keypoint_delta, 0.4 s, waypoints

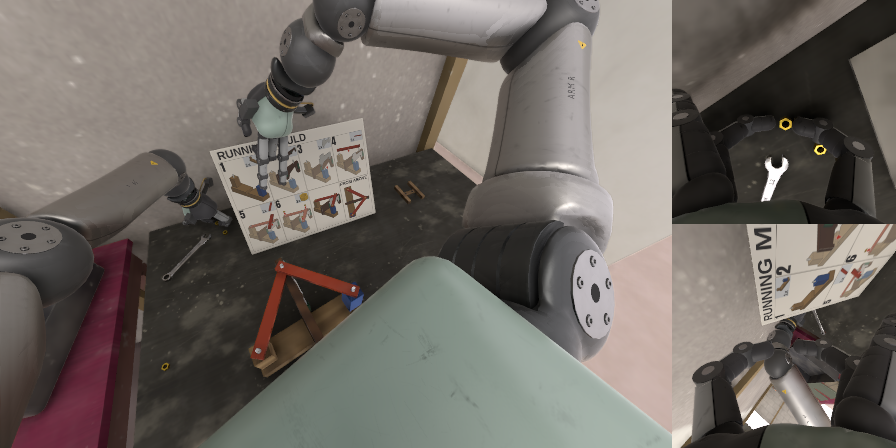R -185 272 435, -63 74 25, 45 61 -66, 20, tips 0 -20 129, 23 103 129, 0 18 130, -23 98 133. L -393 586 461, 1 98 22, 98 3 -19, 17, tips 0 18 128, 23 -101 131, 0 -17 131, -23 -100 131. Base. Camera 587, 0 79 62, 100 0 0

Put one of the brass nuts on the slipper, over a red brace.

R499500500503503497499498503t500500500i500500500m500500500r500504496 L499503500495499500507500498t500496501i500498498m500505500r500497497 B500500500
